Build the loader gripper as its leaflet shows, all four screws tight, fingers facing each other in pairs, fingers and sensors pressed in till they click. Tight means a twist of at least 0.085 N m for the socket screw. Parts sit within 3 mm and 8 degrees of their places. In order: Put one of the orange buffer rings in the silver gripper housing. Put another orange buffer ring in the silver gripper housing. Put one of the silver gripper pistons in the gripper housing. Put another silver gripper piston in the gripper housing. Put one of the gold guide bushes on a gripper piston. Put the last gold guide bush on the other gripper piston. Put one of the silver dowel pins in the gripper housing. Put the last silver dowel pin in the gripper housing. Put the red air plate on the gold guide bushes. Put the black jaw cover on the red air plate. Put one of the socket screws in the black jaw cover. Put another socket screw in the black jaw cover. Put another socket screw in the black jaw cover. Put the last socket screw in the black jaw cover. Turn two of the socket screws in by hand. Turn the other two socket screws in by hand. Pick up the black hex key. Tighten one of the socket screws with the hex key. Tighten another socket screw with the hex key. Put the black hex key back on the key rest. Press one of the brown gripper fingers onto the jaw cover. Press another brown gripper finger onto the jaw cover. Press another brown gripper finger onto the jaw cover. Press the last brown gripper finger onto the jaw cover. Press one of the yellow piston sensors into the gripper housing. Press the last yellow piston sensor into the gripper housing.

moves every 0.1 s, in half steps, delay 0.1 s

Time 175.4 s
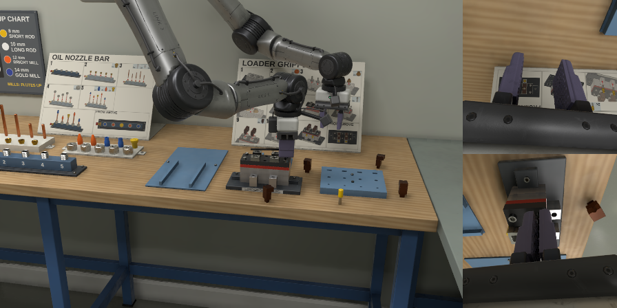C520 R534618562501600500487500401005e473563509 L572614610500600499405500532038e514553666

R499502502500554500500
R499502502500550500500
R499502502502532501500
Re500500500
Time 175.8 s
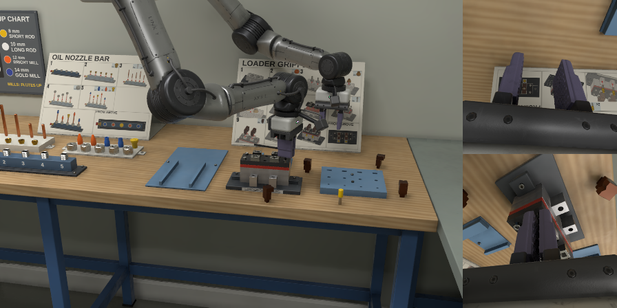C520 R534618562500600500449500414005e469566514 L572614610500600499405500532038e514553666

R499502502500502500500
hold
hold
R499502502500522500500
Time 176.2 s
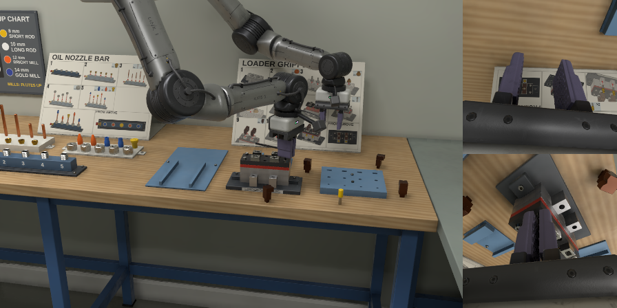C520 R534618562500600500444500417005e469566514 L572614610500600499405500532038e514553666

R499502502500546500500
R499502502500554500500
R499502502502554501500
R499502502502556501500
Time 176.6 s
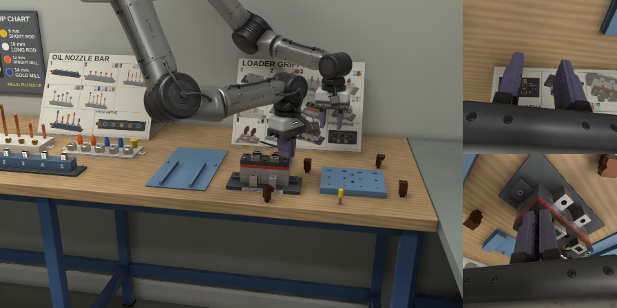C520 R534618562500600499424500435005e466568517 L572614610500600499405500532038e514553666

R499502502500556500500
R500502503501554498500e484510523
R500502503501554498500
R500502503500556500500
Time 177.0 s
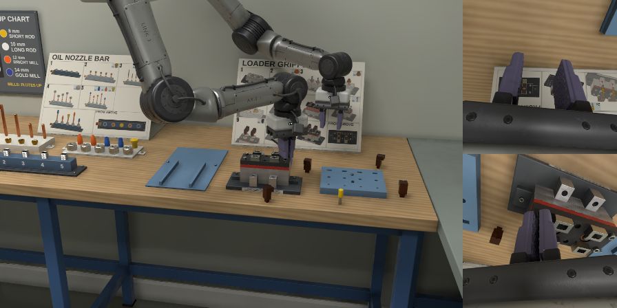C520 R534618562500600500404500471005e462570523 L572614610500600499405500532038e514553666

R500502503500552500500
R500502503500532500500
R500502503500512500500
hold
